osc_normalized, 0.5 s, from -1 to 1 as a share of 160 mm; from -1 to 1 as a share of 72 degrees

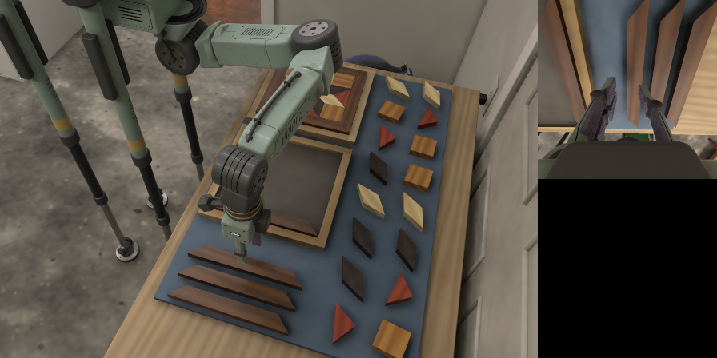R 532 -417 76, 0 1 -100, 0 -100 -1, 36. Base. Camera 716 -825 878, -19 58 -79, 95 31 0

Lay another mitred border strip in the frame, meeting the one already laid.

[-0.001, -0.051, -0.056, 0.000, 0.000, 0.000, 0.40, 0.000, 0.000, 0.000]
